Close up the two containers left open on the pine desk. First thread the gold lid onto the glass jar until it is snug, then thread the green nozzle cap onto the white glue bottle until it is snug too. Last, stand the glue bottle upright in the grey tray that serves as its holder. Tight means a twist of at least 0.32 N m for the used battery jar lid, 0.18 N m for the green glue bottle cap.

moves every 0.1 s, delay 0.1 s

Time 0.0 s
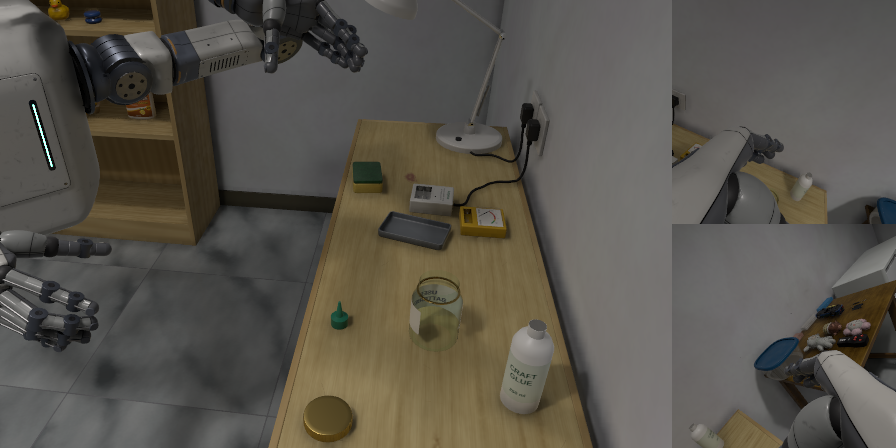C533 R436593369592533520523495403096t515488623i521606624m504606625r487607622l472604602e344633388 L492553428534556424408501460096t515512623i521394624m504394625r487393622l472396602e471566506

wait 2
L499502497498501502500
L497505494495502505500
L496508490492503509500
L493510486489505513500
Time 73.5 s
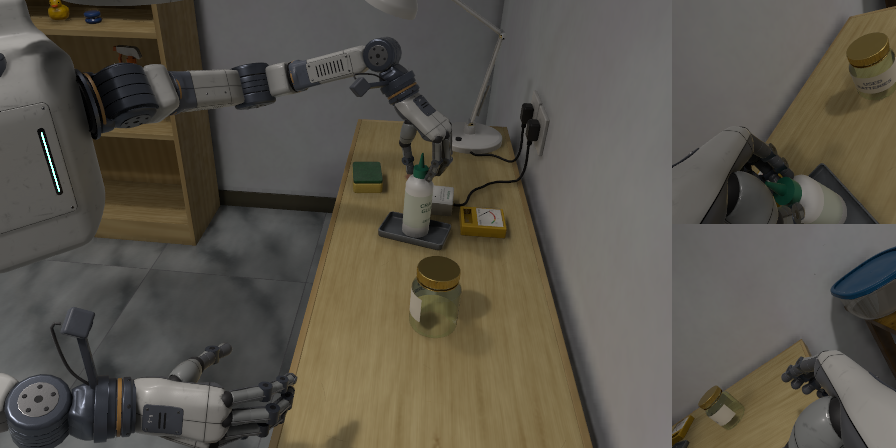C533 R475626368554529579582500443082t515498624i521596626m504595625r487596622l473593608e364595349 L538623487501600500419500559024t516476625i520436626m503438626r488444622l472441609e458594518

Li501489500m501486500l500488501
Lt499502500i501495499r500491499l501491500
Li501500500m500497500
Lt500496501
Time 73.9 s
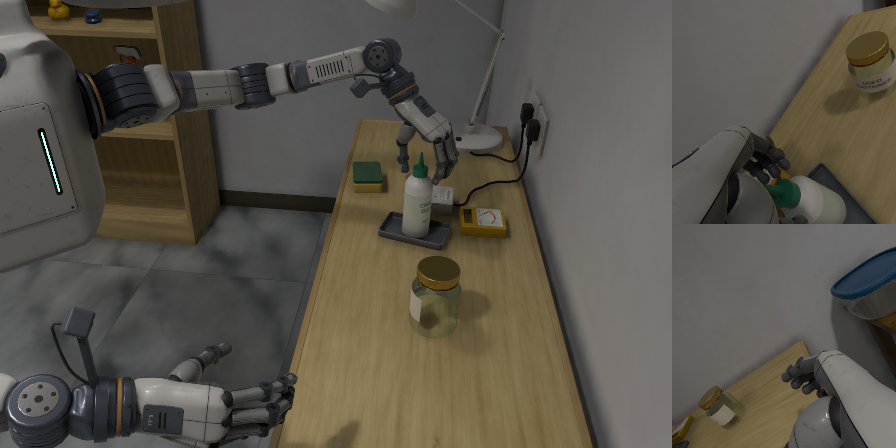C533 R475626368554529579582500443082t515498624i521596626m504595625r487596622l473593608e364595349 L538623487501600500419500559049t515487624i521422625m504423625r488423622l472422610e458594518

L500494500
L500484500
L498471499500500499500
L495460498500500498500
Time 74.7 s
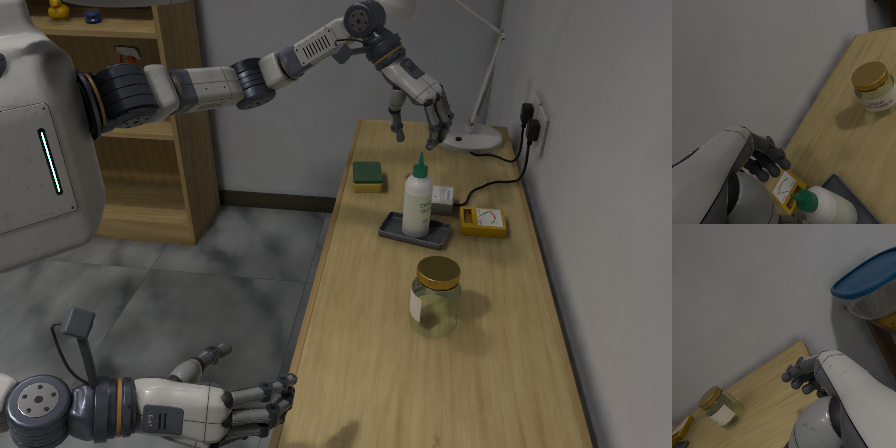C533 R475626368554529579582500443082t515498624i521596626m504595625r487596622l473593608e364595349 L530603486515599502420511559046t515484625i521423625m504423625r488422621l473420610e453598521

L474489495502500487500e478518507
L482493497501500491500
L489496498501500495500
L495498499500501498500
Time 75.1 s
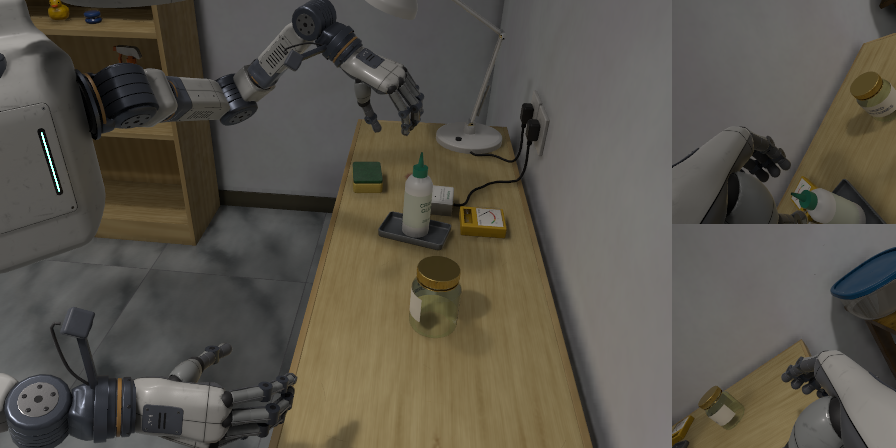C533 R475626368554529579582500443082t515498624i521596626m504595625r487596622l473593608e364595349 L521599484533594505423524559046t515484625i521423625m504423625r488422621l473420610e446604523

hold
hold
hold
hold
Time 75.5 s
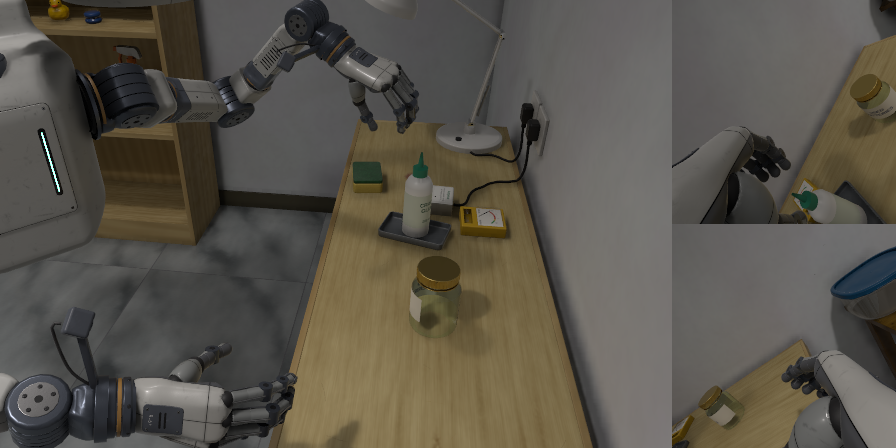C533 R475626368554529579582500443082t515498624i521596626m504595625r487596622l473593608e364595349 L520599484534594505423525559046t515484625i521423625m504423625r488422621l473420610e445604523

hold
hold
hold
hold
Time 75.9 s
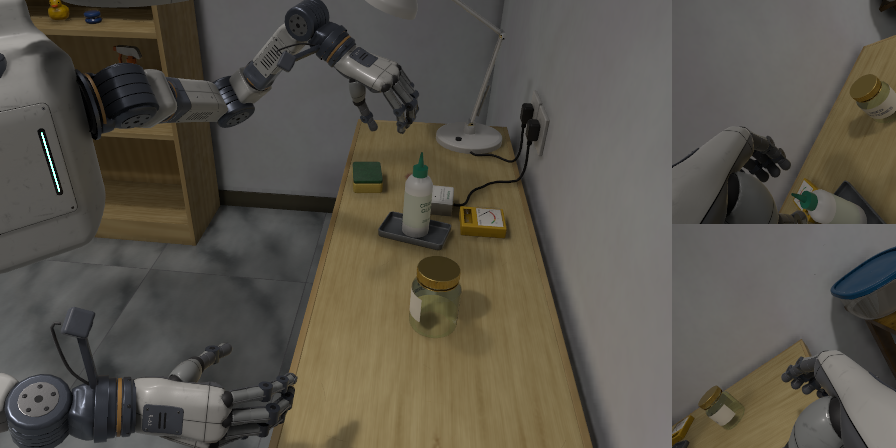C533 R475626368554529579582500443082t515498624i521596626m504595625r487596622l473593608e364595349 L521599484534594505423524559046t515484625i521423625m504423625r488422621l473420610e445604523

hold
hold
hold
hold
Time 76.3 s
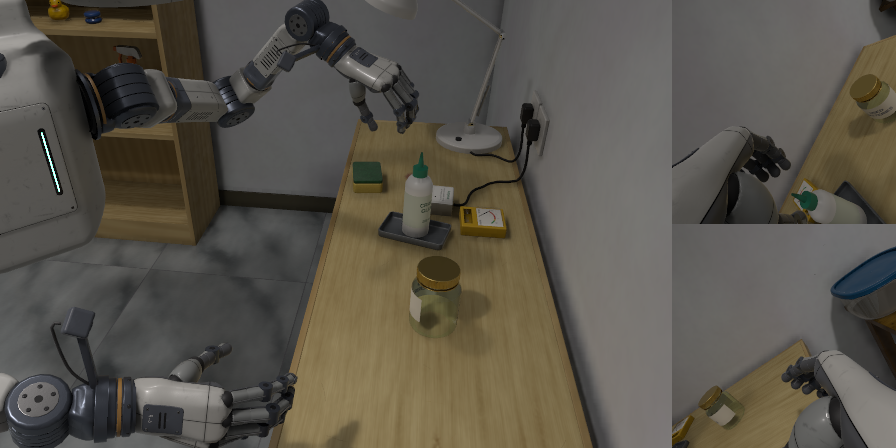C533 R475626368554529579582500443082t515498624i521596626m504595625r487596622l473593608e364595349 L521599484534594505423524559046t515484625i521423625m504423625r488422621l473420610e445604523

done
